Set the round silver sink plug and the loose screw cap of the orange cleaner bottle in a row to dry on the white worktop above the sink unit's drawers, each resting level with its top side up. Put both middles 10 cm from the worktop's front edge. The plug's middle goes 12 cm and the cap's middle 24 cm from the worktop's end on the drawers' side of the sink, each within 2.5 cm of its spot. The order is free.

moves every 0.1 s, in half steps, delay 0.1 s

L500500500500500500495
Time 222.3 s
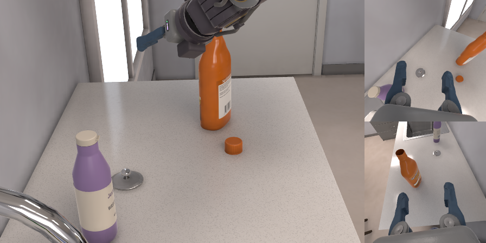C528 R497583572497561421401491496072e542504628 L490577463448557564585529544072e545496406

L495514502501496498500
L485538505499488496491
L476566508501476492500
L469586510500466487494
L466594511501458485500
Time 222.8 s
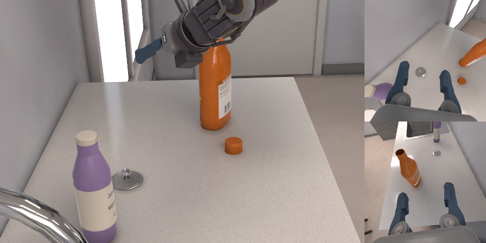C528 R497583572497561421401491496072e542504628 L487584464445559559582526551061e541500406

L466592511502454484494
L469588510504454484500
L471586511505454485494
L473584511505454485500
L473584511507454486500
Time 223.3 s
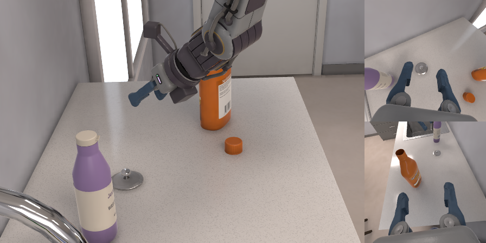C528 R497583572497561421401491496072e542504628 L480604466436565542564516575047e528515413

L473584511507452486500
L471586511509452486500
L470590513509454486500
L468592512509458488500
L473584511508464490500
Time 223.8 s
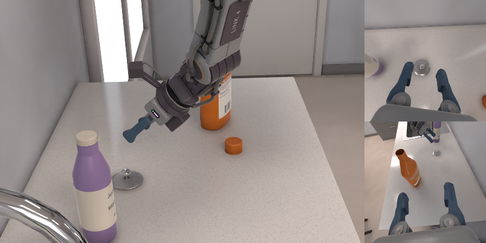C528 R497583572497561421401491496072e542504628 L473623469432570524537505593047e519530424

L478568509506472494500
L487546506504482495500
L492524504
hold
hold
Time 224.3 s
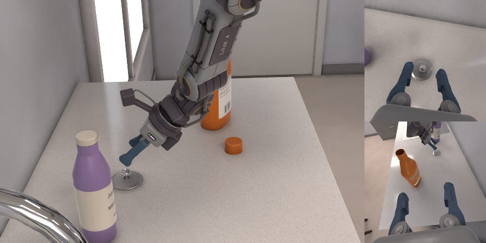C528 R497583572497561421401490496072e542504628 L469634470432572515522500598047e518541432

hold
L494520500
L487540500
L483554500
L487552502
L491542501
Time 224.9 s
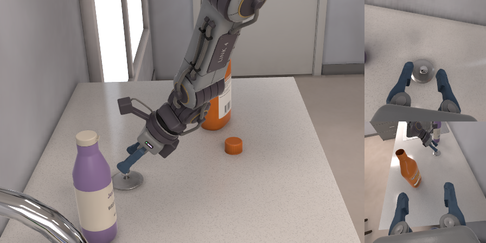C528 R497583572497561421401491496072e542504628 L468639470432572515522500598047e518546435

L496532501500500500465
L497518501
L497508501
hold
L498500499
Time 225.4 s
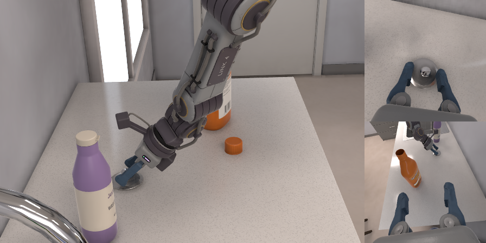C528 R497583572497561421401490496072e542504628 L466646471432572515522500598042e520551440

hold
hold
hold
hold
hold
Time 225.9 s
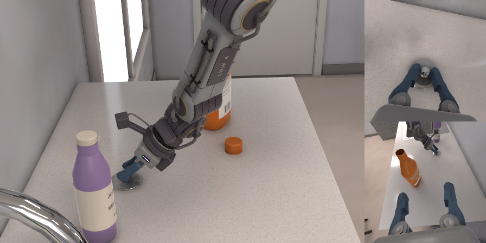C528 R497583572497561421401491496072e542504628 L466646471432572515522500598019e520551440

L500490500500500500490
L500478500
L500460500
L501446503
L504440506
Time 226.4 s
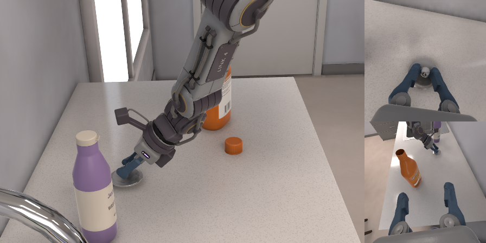C528 R497583572497561421401490496072e542504628 L466643471432572515522500598019e519549438

L505444508
L504462508
hold
hold
hold
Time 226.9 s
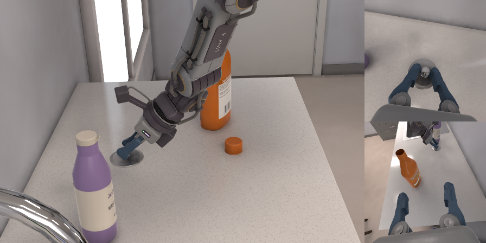C528 R497583572497561421401490496072e542504628 L467633472432572515522500598019e517541433

hold
B497499500
B488495500
B474489500
B461483500
B450479500
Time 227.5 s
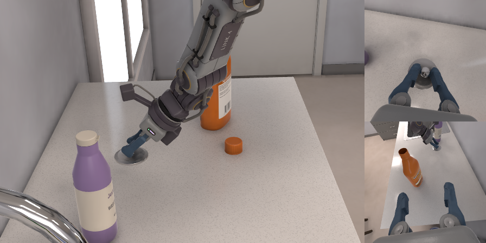C528 R501583573497561421401490496072e546504629 L471633473432572515522500598019e522541435

B444476500
B442475500
B443476500
B448478500
B457482500
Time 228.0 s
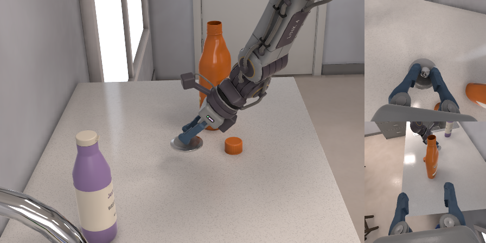C528 R530583585497561421401491496072e575504641 L500633485432572515522500598019e550541446

B470487500
B484493500
hold
hold
hold
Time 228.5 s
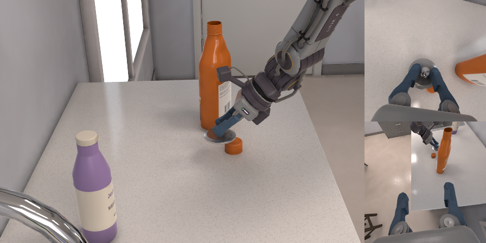C528 R544583590497561421401490496072e589504646 L514633491432572515522500598019e564541451

hold
hold
L521500514500504500500
L543500528500506500500
L571500549500512500500
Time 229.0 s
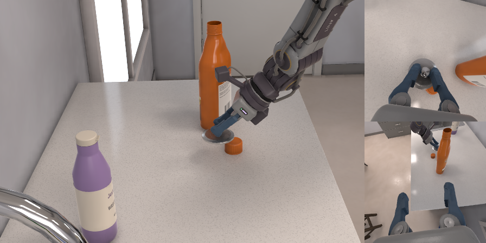C528 R544583590497561421401490496072e588504646 L514633491432572516522500597019e564541451

L589500564500518500500
L599500580500522500500
L601500590500526500500
L598500599500528500500
L592500605500530500500
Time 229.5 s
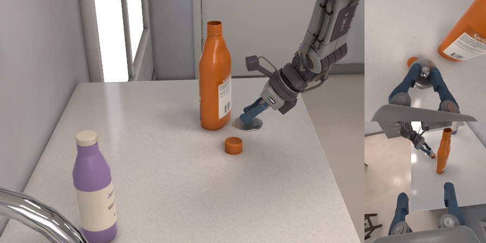C528 R544583590497561421401491496072e588504646 L532633504435572524534500594019e563543454

L580500614502530501500
L565500621503532499500
L544500631501532498500
L524498634500532500500
L505498638500530500500
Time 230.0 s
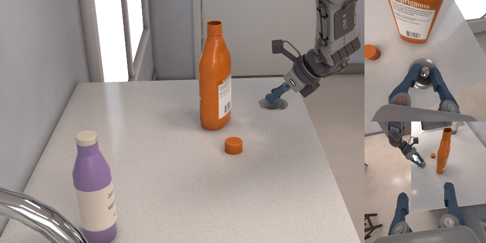C528 R544583590497561421401491496072e588504646 L548633529442572538555500584019e562549467

L491498635500528500500e501512579
L483502630501526498500
L482508621501524498500
L485526599501520498500
L490544575500514500500
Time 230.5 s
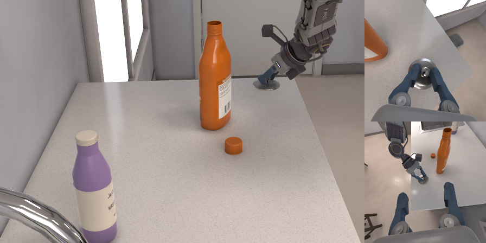C528 R544583590497561421401491496072e588504646 L547633558451572549571500571019e563553484

L496554545500508500500
L500554523
L501544509500502500500
L499534502
L500520500
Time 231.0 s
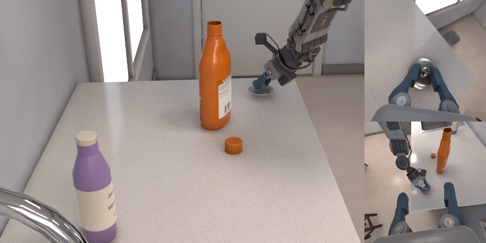C528 R544583590497561421401491496072e588504646 L547643569454572553575500566019e571560496

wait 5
L499502497
L497502497
hold
hold
L497502497500500500526
hold
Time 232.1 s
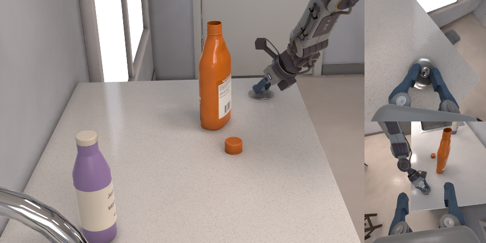C528 R544583590497561421401491496072e588504646 L547646569454572553575500566019e572561497

L497500497
hold
hold
hold
hold
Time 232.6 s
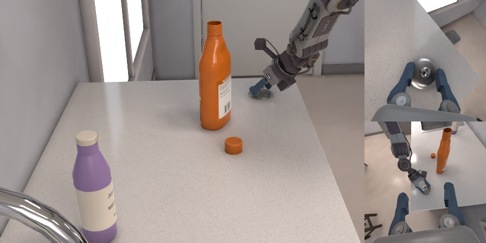C528 R544583590497561421401491496072e588504646 L546646568454572553575500566044e572561497

hold
hold
hold
hold
L501500503
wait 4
L501478496
L505454493500500500521
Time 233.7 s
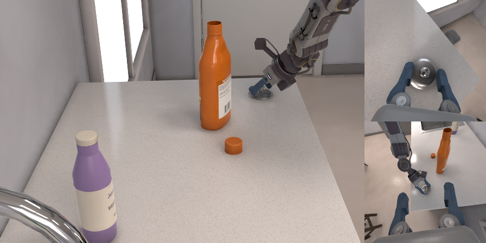C528 R544583590497561421401490496072e588504646 L546646569454572553575500566045e572561497

L506426479500496500500
L508414465498492499500
L511424434498486499500
L513446407498482499500e465458419
L512472383498478499500e477468417
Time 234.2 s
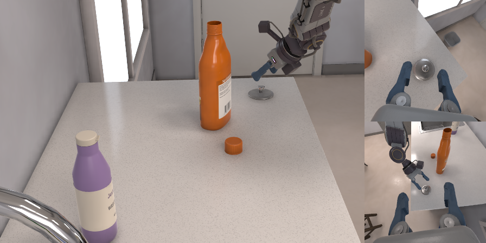C528 R544583590497561421401490496072e588504646 L548632563452572550573500569057e563553487

L512490373498474499500e487472419
L507498369499472497500
L502502367499472497500
L490504369499470497500
L477504370498470499500
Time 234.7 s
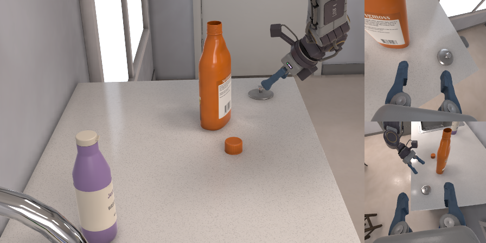C528 R544583590497561421401490496072e588504646 L550628537445573541559500580066e560547470

L460504375498470499500
L443502381498472499500
L428508393500474500500
L420512405500476500500
L422522421498480499500
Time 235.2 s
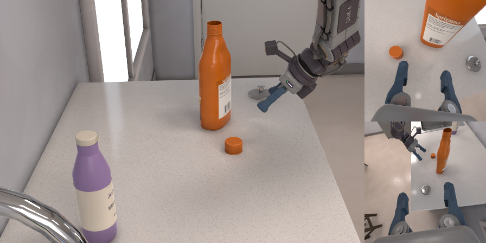C528 R544583590497561421401490496072e588504646 L539629509438574527540500592066e563541453

L429528438498482499500
L445532457498488499500
L462530471500492500500
L480520484500496500500
hold
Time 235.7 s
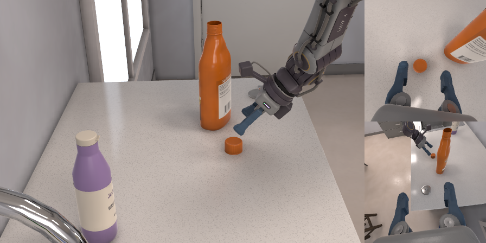C528 R544583590497561421401490496072e588504646 L527635498436574520530500595066e564542452

L498502499
hold
hold
L493520502
L487540502
L485554501
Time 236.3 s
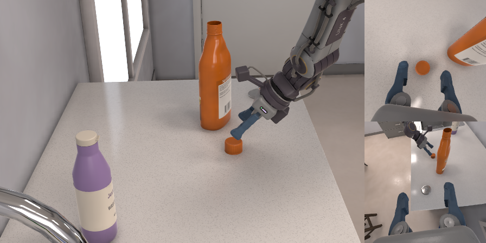C528 R544583590497561421401490496072e588504646 L525637497436574520530500596066e565544452

L487552502
L492542499
L496530501500500500465
L497518501
hold
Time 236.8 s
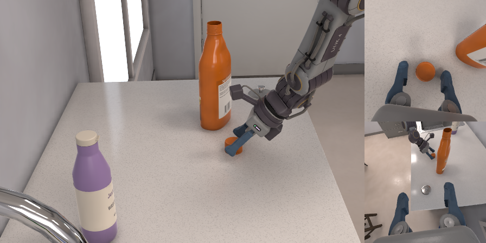C528 R544583590497561421401490496072e588504646 L523647498436574520530500595065e566551458

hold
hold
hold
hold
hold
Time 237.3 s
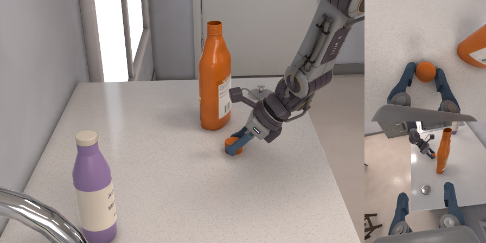C528 R544583590497561421401490496072e588504646 L522648498436574520530500595038e567552459

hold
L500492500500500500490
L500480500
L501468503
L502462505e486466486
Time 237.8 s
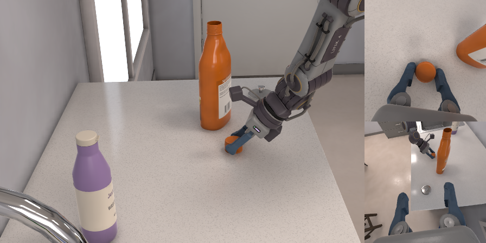C528 R544583590497561421401491496072e588504646 L522647498436574520530500596037e566551458

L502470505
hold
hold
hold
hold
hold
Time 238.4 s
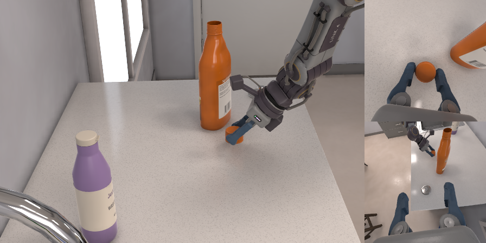C528 R544583590497561421401490496072e588504646 L523641498436574520530500595039e564547456

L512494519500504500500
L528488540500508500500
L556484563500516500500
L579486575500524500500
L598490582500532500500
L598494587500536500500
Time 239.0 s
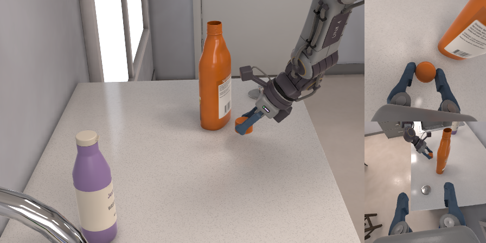C528 R544583590497561421401491496072e588504646 L531639507438574525537500593038e563546458

L575498599501536498500
L543504609501534498500
L518514609501528498500
L506524594500522500500
L505534568
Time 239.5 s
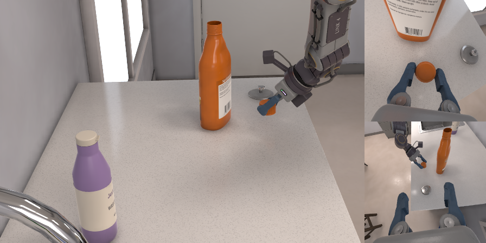C528 R544583590497561421401491496072e588504646 L545640530447574540560500580037e562551471

L503540546500506500500
L504538525
L502530511
L502518505
hold
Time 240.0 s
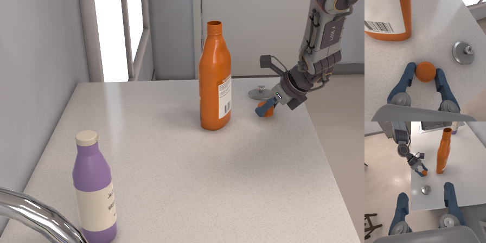C528 R544583590497561421401491496072e588504646 L545647538448574542563500577037e565557478

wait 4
L501502498
L499502497
hold
hold
L501500498500500500527
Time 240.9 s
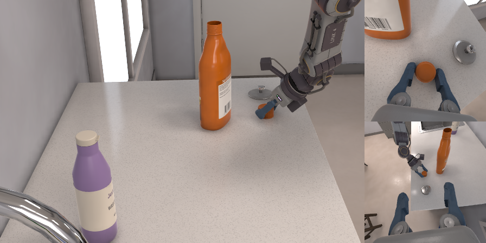C528 R544583590497561421401490496072e588504646 L546648538448574542563500577037e566557478

hold
L501498498
L500494500
L504476495
L512452491500500500518
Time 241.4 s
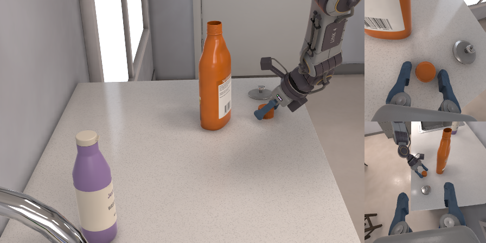C528 R544583590497561421401490496072e588504646 L546647538448574542563500577062e565557477

L521422482e468442465
L530400475
L537390469
L539392467
L536410472
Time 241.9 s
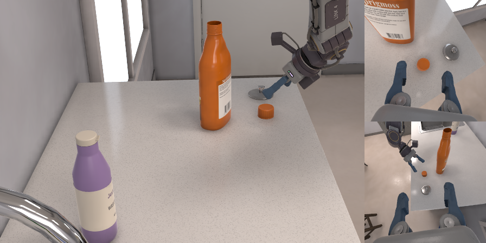C528 R544583590497561421401490496072e588504646 L551629533448574542563500577072e560546470

L529430479
L517458487
hold
L501494498
hold
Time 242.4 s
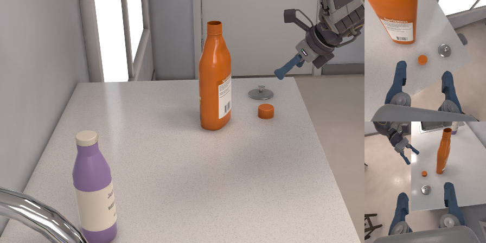C528 R544583590497561421401490496072e588504646 L556617529448574542563500577072e558537464

hold
hold
hold
hold
hold
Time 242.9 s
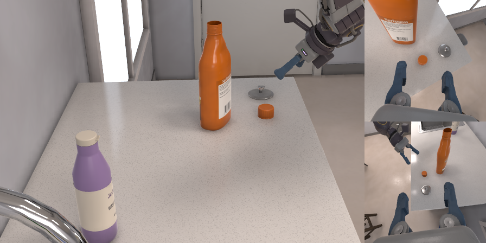C528 R544583590497561421401490496072e588504646 L556617529448574542563500577072e558537464

hold
hold
hold
hold
hold
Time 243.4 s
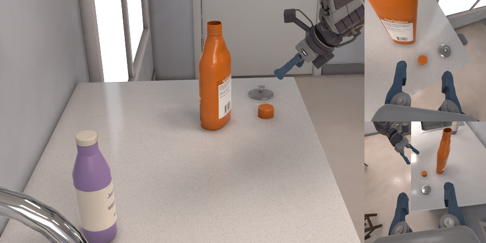C528 R544583590497561421401490496072e588504646 L556617529448574542563500577072e558537464

done
